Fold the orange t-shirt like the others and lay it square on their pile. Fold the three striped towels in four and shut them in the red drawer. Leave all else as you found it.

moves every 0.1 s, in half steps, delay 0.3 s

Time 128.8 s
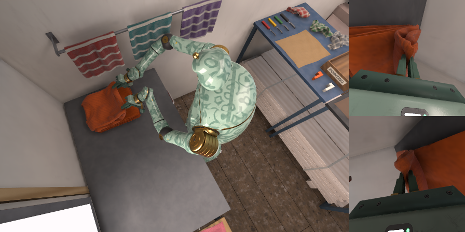C568 R394772416418553477551585514010e493701453 L414771376418553477449415486007e491749324

R525522511502498498500 L525522511501496496500
R523524511501496496500 L525522513501496496500
R523522511501496496500 L525524511501496496500
R525522511501496496500 L525522511e506500509
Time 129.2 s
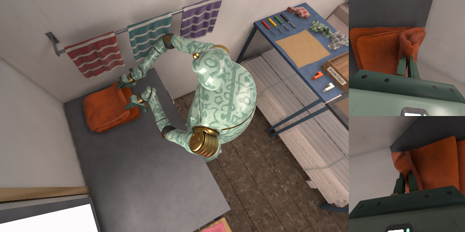C568 R400777418420555476552584516010e495704457 L419776378420555476448416484007e494750327

R525524511 L525522511501498496500e501498506
R525524511501496496500 L523522511501496496500e497496507
R525522513 L525522511501496496500e498494509
R523520511502496498500 L523520509502496498500e497494507
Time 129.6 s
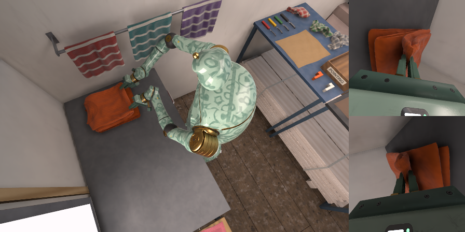C568 R404782421422557474554582518010e498706460 L424782381422557474446418482007e496750329

R514512507 L516514507502498498500
R504504501500500498500
hold
hold
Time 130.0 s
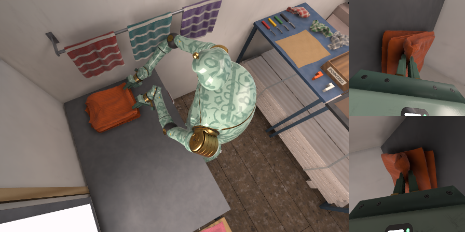C568 R409787423424558473555581520010e501709462 L428786383424559473445419480007e496749330

hold
hold
R502500500
hold
hold
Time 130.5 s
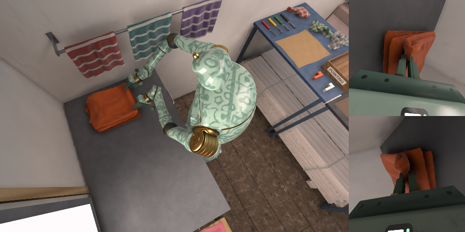C568 R409787423424559473555581520010e501709462 L428786383424559473444419480007e496749330

hold
hold
hold
hold
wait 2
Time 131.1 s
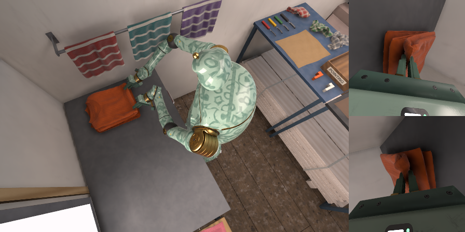C568 R409787423424559473555581520010e501709462 L428786383424559473444419480007e496749330

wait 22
R504500499500500502500 L506500499498500502500
R505500497 L510502498
R507502496498498502500 L512502497498498502500
R507502496498498502500 L512500497498498502500e500500498
R507502496 L512500499499500504500e497500495
R507502496500500502500 L510502498e499500496
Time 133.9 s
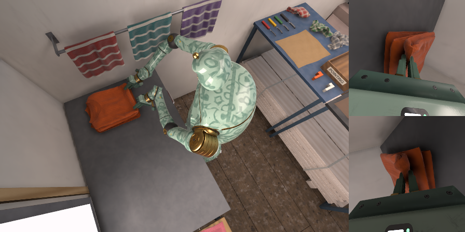C568 R410787422423558472554582520010e502710463 L429787382423558472446418480007e497750330

R503500497 L508502498e500502498
R502498498498500502500 L504500499500498500500
hold
R502500500500500500500
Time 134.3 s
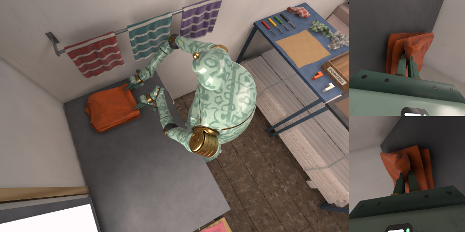C568 R411788421422556472553583520010e503712463 L431787382422556472448417481007e497750329

hold
hold
R500498500
hold
hold
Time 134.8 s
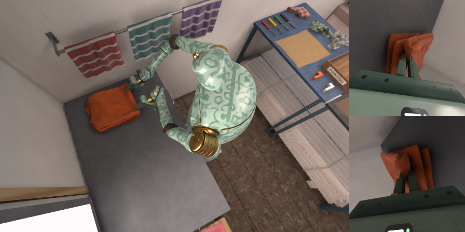C568 R411788421422556471552583519010e503712464 L431787382422556471448417481007e497750330

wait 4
R502500500500500500520 L502498500500500500523
hold
hold
hold
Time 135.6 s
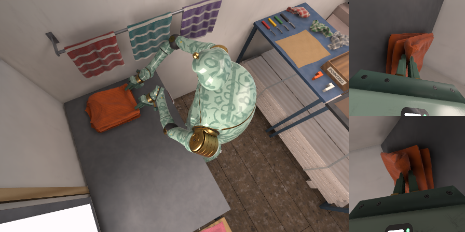C568 R411788421422556471552583519016e503712464 L431787382422556471448417481007e497750330

hold
Le493498495
Le485494495
Le482490494
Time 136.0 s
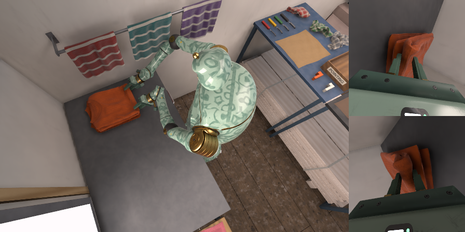C568 R411788422422556471553583519030e504712464 L432787382422556471448417481030e497750330

R507496505500500502500 L507498503500500502500
R516494507498500502500e511498514 L518496508498502502500
R523492509498502502500e514492517 L525494511498502502500
R523492511498502502500e512490518 L525492511498502502500
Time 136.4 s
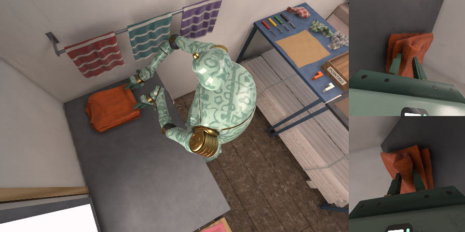C568 R411788422422556472552583520030e504712464 L432787382422555471448417481030e494749329

R524492507498502502500 L524492507500504502500
R524492505498502502500 L526492505500504502500
R526490505500504502500 L525490503e507506496
R526492505 L525490503498502502500e503502497
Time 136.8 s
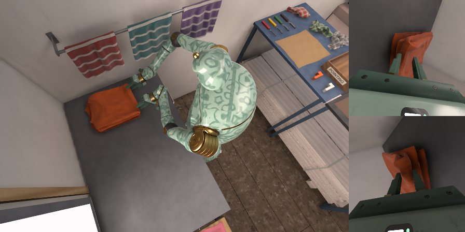C568 R416786424421554472551584518030e507711468 L437786385420554472449416482030e497751329

R517494502500502500500 L515494501
L506498501
hold
hold
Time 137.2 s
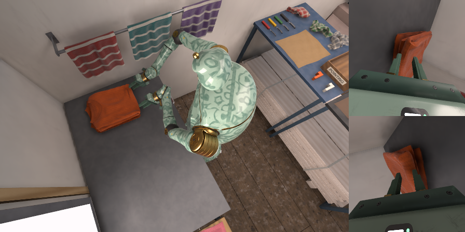C568 R421785425420553474551585517030e510709471 L442784385419553474450415484030e498752328

R502498498
hold
hold
hold
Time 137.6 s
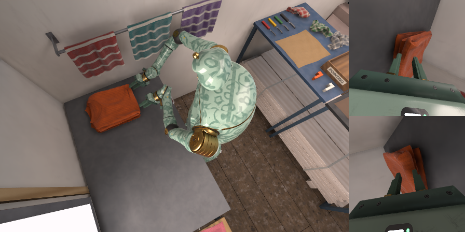C568 R421785425420553474551585517030e510709471 L442784385419553473450415484030e499752329

hold
R521472485490512502500 L520474477499510504500
R543446472479522505504 L538450457498518511504
R550436466475528506500 L545442445499522513500
R544444468477528505500 L538446451497522515500
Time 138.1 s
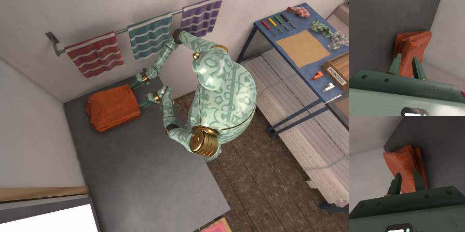C568 R421784424419553474551585516030e510708472 L442784385419553474450415484030e499753326

R533456472475526506500 L526456459497520515500
R525464474473526506500 L519464467497518513500
R519470475471524506500 L512470469496514511500e481498449
R515474474471522506503 L504474471498512511503
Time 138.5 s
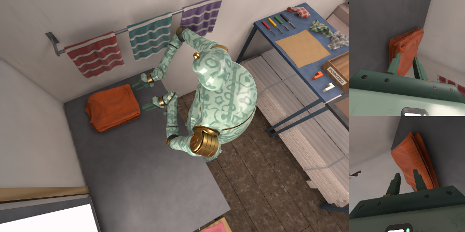C568 R431772417413546482548587490034e516709476 L451772375411544488456410493034e500759308

R511480477471522506500 L495480470500510510500
R510482479469520507500 L492482471500510510500
R510482481469520509500 L489484470500510510500
R508482482471520508500 L485484470500510510500
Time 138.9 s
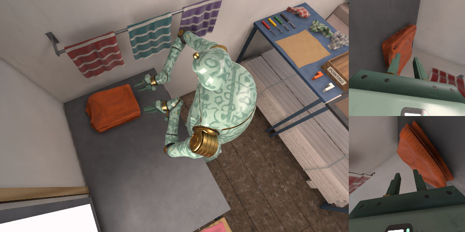C568 R435766412409539488540584464037e518716475 L453766368407537497463407499037e495758298

R509486484471520506500 L479486472500508510500
R509486486469520507503 L478486474500510510503
R507488486469520507500 L478486476500510510500
R507488486471520506500 L479488480500510508500e469468464
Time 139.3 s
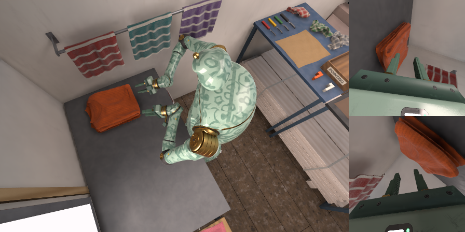C568 R437762408405532495529575440037e519724472 L450763362405530504470405501037e490754288

R504492491482512504500 L485492489e479478480
L495496497500502502500e492492493
hold
hold
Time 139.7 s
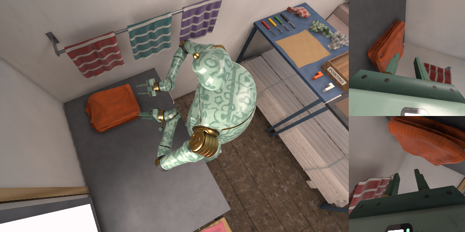C568 R438760405404527502516561422040e521731468 L445760357403524511477403503040e484748280

R502498500
hold
L500500500
hold
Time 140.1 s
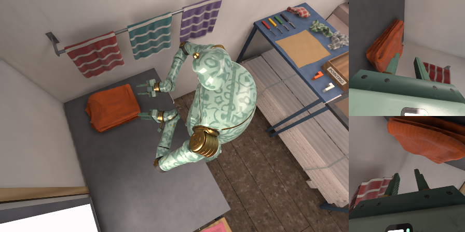C568 R438760405404527502515560422040e521731468 L445760357403523512477403503040e484748280

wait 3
R503494493487508505500 L491492496501504504500
R506488489474514510500 L481486490502508508500
R507486486470514513500 L475484489503510512500
R507486486469514517500 L475484491503512512500
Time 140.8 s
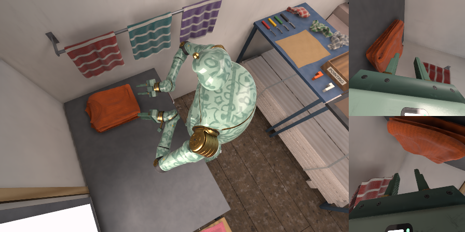C568 R438760405404526503514560421040e521732467 L445760357403523512477403503040e483747279

R505486487469514517500 L476484493503512512500
R505486487469512517503 L476484493504512509503
R504486489469512517500 L474484493504510509500
R504488489469512517500e507526474 L474484495505510511500
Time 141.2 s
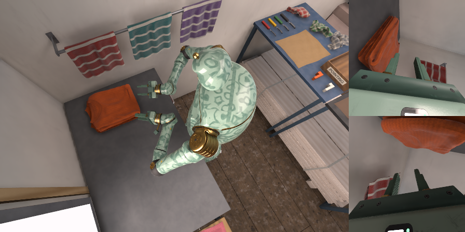C568 R440757402402517508500541409040e524740462 L440757355403515520485401502040e478741273

R504488489469512517500 L474484495503512512500
R503488487469512517500 L474484495502512510500e480464482
R502488489469512517500 L472484496504510509500e482466485
R502488489469512517500 L473486498505510511500
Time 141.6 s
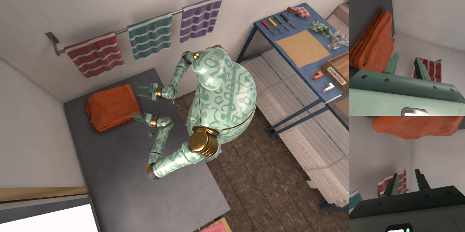C568 R440754400401507514488518402043e525746456 L434754354404506528493400500043e474734269

R502488491471512517500 L475486497503512512500
R504490489471512517500 L475486497502512510500
R504490489469512517500 L473486498504512509500
R502490489469512517503 L475488497505512511503
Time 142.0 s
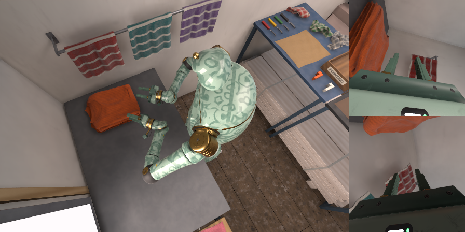C568 R440752397402499522478493403043e527752448 L428751353407498536501400498043e471727266

R502490491469512517500 L475488497503510512500
R504488491469510519500 L475488497502510510500
R504488489472506521500 L477490499504510509500
R501490487474502522500 L475490499504508507500
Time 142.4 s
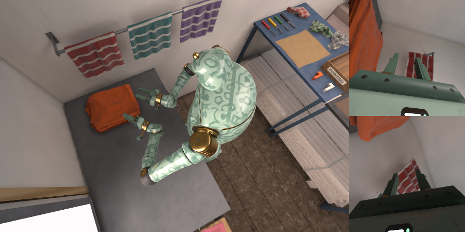C568 R441750395405493532472468409046e529757439 L422748353411490543509401495046e470723263

R502488489473502524500e497506476 L475490499503506505500e490484502
R502488489473502526500 L476490501505506505500
R501488487473502526500 L474490504506508507500
R501488487473500524500 L474492502504508507500
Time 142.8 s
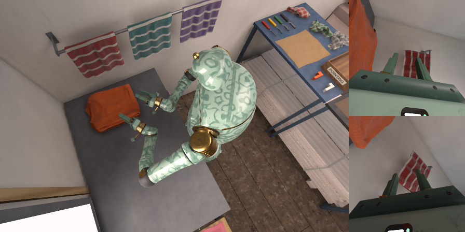C568 R441748393408486537476445420046e530759432 L417746353414483549515401492046e469720263

R502488489473500524500 L474492502504506507500
R502488489475500526503 L476492503506506507503
R502490489475502526500 L475492506506506507500
R502490489473502524500 L475492506503508505500
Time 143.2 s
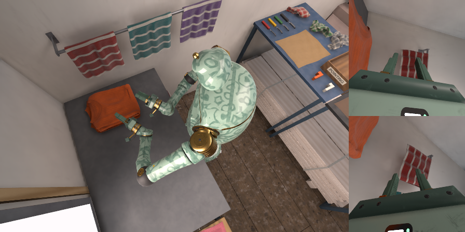C568 R441746390413476542488426433046e530761426 L411744353418477552519403487046e467719264

R500490490473502524500 L475492508503508505500
R500490490473500526500 L475492508504506507500
R502490489473500526500 L473492508504506507500
R500490490473502524500 L473492508506508507500e490496521
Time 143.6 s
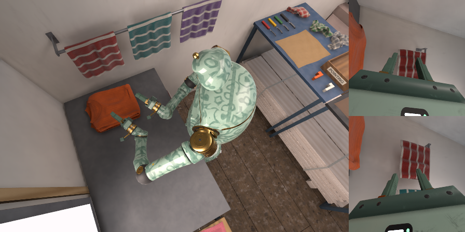C568 R441743388418469549503414449049e530762417 L405742354422471556523404483049e466718267

R500490490475502524500 L475494508506506507500e489496525
R500490492477500524500 L477496507503506505500e493500522
R501494494485500516500 L485496505
hold
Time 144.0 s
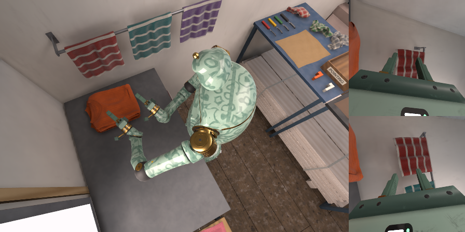C568 R441742386425464556520407468049e529761408 L399741356427465558527406478049e464718271

R502500500498500500500
hold
hold
B502498499
